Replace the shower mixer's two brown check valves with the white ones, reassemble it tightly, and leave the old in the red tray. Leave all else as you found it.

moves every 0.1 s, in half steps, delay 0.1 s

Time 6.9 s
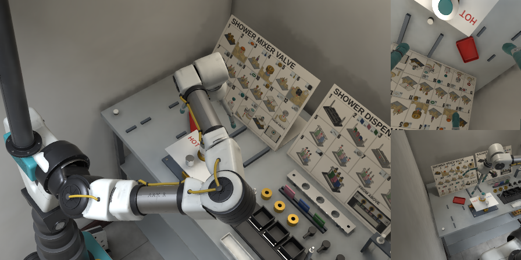C552 R524797505507593536429479567175t500404700i583548700m417548700e526735388

R427490391451450498500
R439486403457456499500
R449484417464462500500
R460486434472470501500
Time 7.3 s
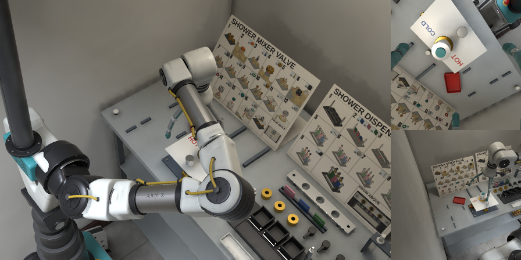C552 R511796485501599510412496547175t500404700i583548700m417548700e525733388

R472490452478478502500e502504502
R483494470486486500500
hold
R495498495
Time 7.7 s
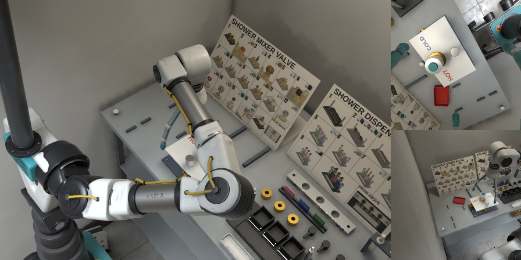C552 R508795478500600501408500538175t500404700i583548700m417548700e525732388

hold
hold
hold
Rt500499500
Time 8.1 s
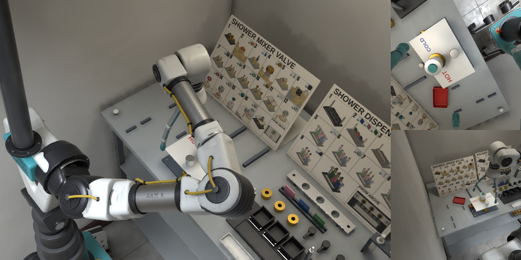C552 R508795478500600500407500538175t500404700i583548700m417548700e525732389

Rt500494497i505503497m495503497
Rt500484491i514508491m486508491
Rt500477487i520512486m480512486
Rt500479487i519511486m481511486
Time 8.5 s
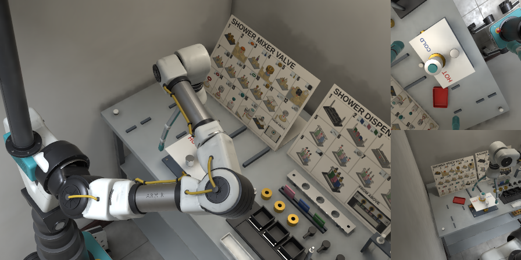C552 R508795478500600500407500538175t500388691i596555692m404555692e525732389

hold
Rt500495496
hold
hold
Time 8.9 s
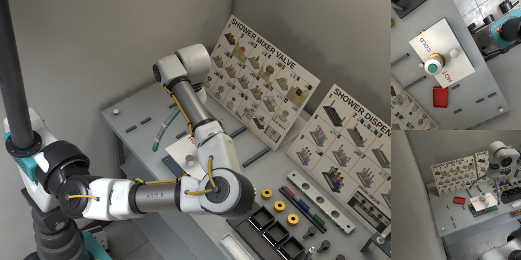C552 R508795478500600500407500538175t500375683i607562683m393562683e525732389

R496478501
R496456501t500503502i497498501m503498501
R496434501t500510505i492495505m508495505
R496424501t500513507i490494507m510494507
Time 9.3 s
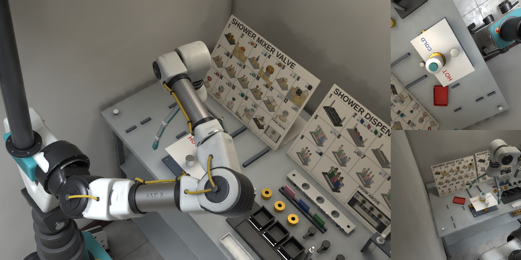C552 R508790478500600500407500538175t500379685i604560684m396560684e524731389

R496426501t500511506i491495507m509495507e486474500
R498436500t500509506i491495507m509495507e488478500
Rt500512507i489494508m511494508e492486499
R496488501t500512508i489494508m511494508
